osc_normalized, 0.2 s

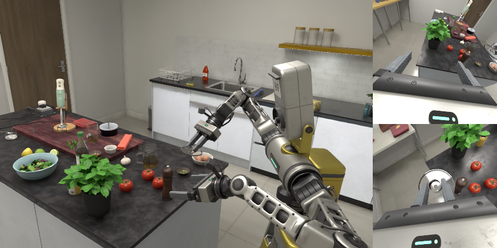R 422 -123 300, 65 44 -62, 56 -83 0, 31. L 455 182 304, 78 -53 -34, -56 -83 0, 110. Base. Camera 472 1001 831, -2 -93 -36, -100 1 3

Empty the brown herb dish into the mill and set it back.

[0.000, 0.000, 0.000, 0.000, 0.000, 0.000, 0.62, 0.000, 0.000, 0.000, 0.000, 0.000, 0.000, -1.00, 0.000, 0.000, 0.000]
